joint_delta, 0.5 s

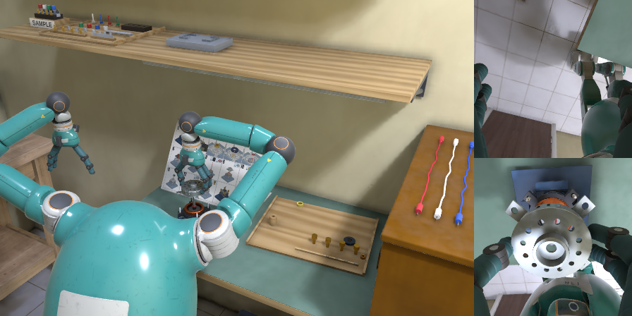R joints 135 59 -69 114 -61 97 15, 387 -69 1038, 1 0 -100, -28 -96 -1, 72, tips 0 -47 145, 12 42 145, -12 42 144. L joints 127 109 -57 122 -51 115 -37, 320 341 1095, 0 0 -100, 0 -100 0, 126, tips 0 75 145, 12 -74 147, -12 -74 147. Torso joints 377. Camera -834 -500 1815, 86 20 -46, 22 -98 0

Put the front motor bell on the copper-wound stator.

R486506499516486484503485t500517499i500488498m500486498
